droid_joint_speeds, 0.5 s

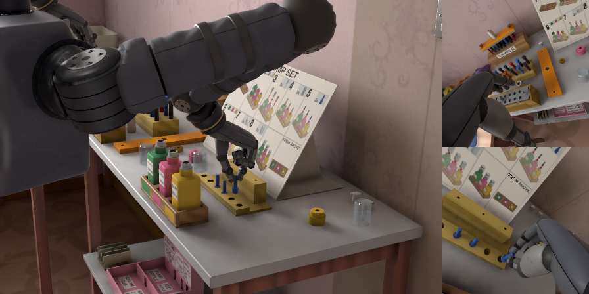R joints 110 30 -128 131 -129 80 -51, 450 -132 903, 3 -1 -100, 95 -33 3, 0, tips 15 38 124, 16 56 125, 7 44 68, -10 40 60, -21 39 54. L joints 0 73 35 130 78 -96 29, 397 395 1080, 0 0 -100, -100 0 0, 96, tips 15 12 123, 21 -106 124, 4 -106 125, -13 -107 122, -28 -104 102. Torso joints 670. Base. Camera -428 -1013 1413, 65 68 -34, 73 -68 1

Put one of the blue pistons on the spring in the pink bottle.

[0.23, -0.17, 0.54, -0.18, 1.13, -0.02, -0.34, 1.00, 0.000, 0.000, 0.000, 0.000, 0.000, 0.000, 0.000, 0.000, -0.008, -0.002, 0.003, -0.004, -0.001, 0.003, -0.005, 0.00, 0.00, 0.00, 0.00, 0.00, 0.00, 0.00, 0.00, 0.000, 0.000, 0.000, 0.000, 0.000, 0.000, 0.000, 0.000, 0.000, 0.000, 0.000, 0.000, 0.000, 0.000, 0.000, 0.002, 0.000, 0.000, 0.000]
